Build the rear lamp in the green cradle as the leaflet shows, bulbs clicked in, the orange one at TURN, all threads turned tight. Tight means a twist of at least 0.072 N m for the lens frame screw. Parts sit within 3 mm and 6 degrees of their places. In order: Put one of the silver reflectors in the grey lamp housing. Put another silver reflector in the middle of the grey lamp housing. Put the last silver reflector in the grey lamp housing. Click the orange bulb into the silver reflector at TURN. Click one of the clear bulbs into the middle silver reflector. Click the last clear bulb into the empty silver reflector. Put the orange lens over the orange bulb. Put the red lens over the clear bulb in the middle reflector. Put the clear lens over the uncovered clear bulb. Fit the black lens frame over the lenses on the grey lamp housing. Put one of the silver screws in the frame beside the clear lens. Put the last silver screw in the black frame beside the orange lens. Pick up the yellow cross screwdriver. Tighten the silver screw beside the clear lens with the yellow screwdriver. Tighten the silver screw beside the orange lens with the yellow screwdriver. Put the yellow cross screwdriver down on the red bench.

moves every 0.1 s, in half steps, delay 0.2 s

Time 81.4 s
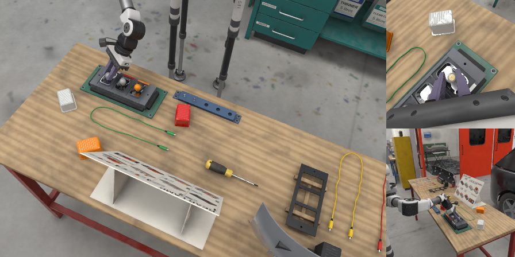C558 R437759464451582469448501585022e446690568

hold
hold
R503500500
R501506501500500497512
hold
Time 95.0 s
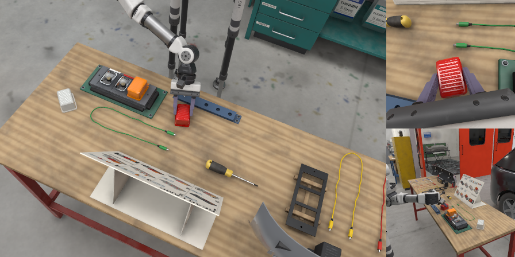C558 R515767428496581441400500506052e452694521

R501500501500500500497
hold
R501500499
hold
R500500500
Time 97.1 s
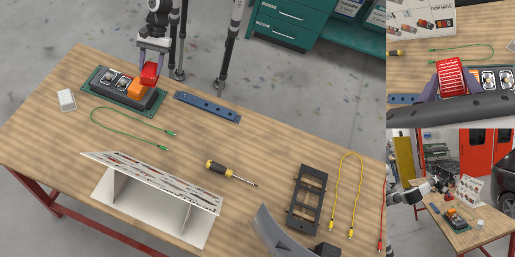C558 R480724445486580442403500524052e448675558

R424496537500508500500
R435516530500510500500
R446536527500510500500
R459558519500510500500
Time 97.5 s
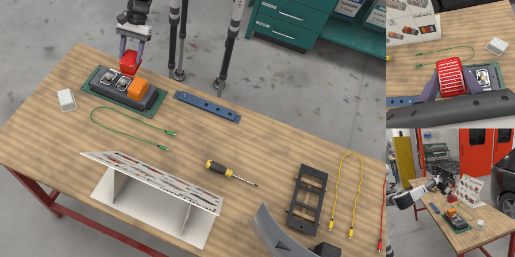C558 R463720453482580443405501531052e449677573

R471574514501510501500
R482582508500508500500
R489582506500506500500
R495574503
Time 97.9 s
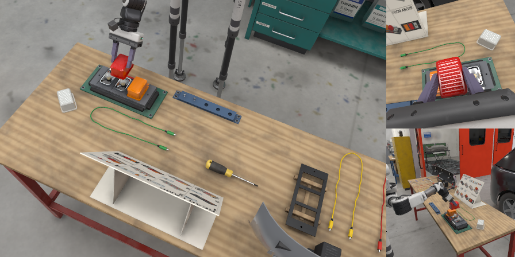C558 R455734457478581445407500537052e449683578

R499562501500502500500
R500542500
R501526501
hold
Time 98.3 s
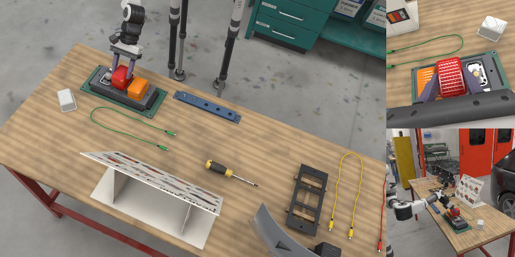C558 R453750458477581445408501540052e447693578

R500504500
hold
R500500500
R500500500
R500508500
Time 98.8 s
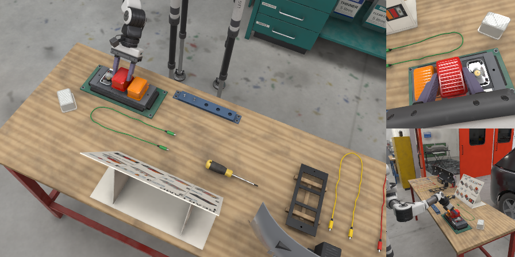C558 R453751458477581445408501540052e447694578

R500516500
R500520500
R500518500501500501500
R500514500
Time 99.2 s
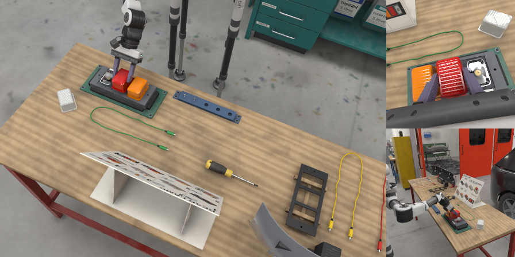C558 R453754458477581445408501540052e447695577

R500510500
hold
hold
hold
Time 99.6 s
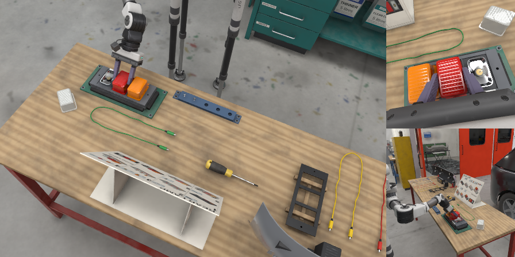C558 R453757458476581446408500540052e447697577

R500500500500500500506
hold
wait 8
R500484500
R500466500
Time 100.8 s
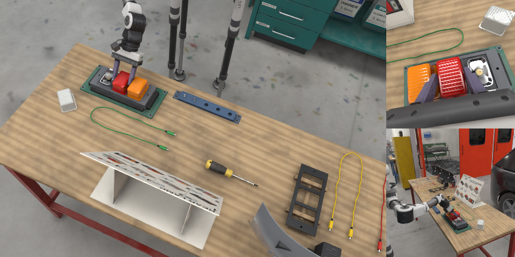C558 R453757458476581446408500540058e447697577

R500456500
R499456501e504468504
R490472496499504501500e501480501
R475486491496510502500e501492490
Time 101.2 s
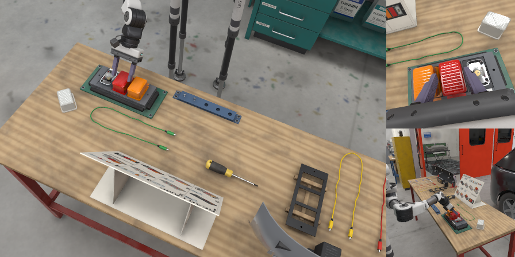C558 R453751458476581446408500540058e447694577

R455494484496520502500e496500483
R438492479496528502500
R425492476495532503500
R421494475495534506537
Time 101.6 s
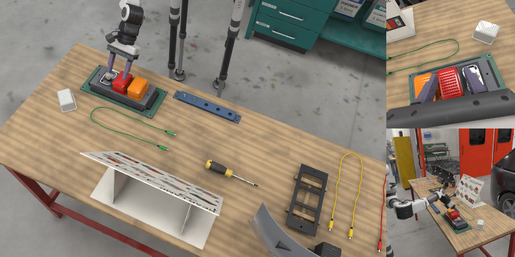C558 R448746456471579446412500547058e447691576

R418498475495534506500
R418500475495534506500
R419502476495534506500
R422506476495536506500
